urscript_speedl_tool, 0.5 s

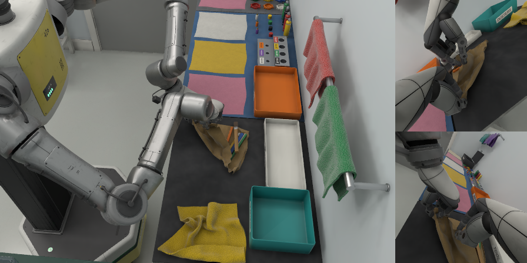R 35 962 836, 1 100 2, 47 -2 88, 0, tips 17 42 133, 18 57 134, 7 49 68, -11 46 60. L -22 1012 899, 2 100 -1, -98 2 18, 0, tips 18 -44 133, 18 -59 134, 7 -49 68, -11 -46 60. Base. Camera 1036, 0 77 64, 100 0 0

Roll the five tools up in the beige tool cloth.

speedl(in_tool([0.034, -0.049, -0.002, 0.00, -0.01, 0.18]), a=5) # right
rq_move(255) # right
set_thumb([0.000, 0.000, 0.000]) # right
set_index([0.000, 0.000, 0.000]) # right
set_middle([0.000, 0.000, 0.000]) # right
set_ring([0.000, 0.000, 0.000]) # right
speedl(in_tool([0.000, 0.000, 0.000, 0.00, 0.00, 0.00]), a=5) # left
rq_move(254) # left
set_thumb([0.000, 0.000, 0.000]) # left
set_index([0.000, 0.000, 0.000]) # left
set_middle([0.000, 0.000, 0.000]) # left
set_ring([0.000, 0.000, 0.000]) # left
set_base([0.000, 0.000, 0.000])
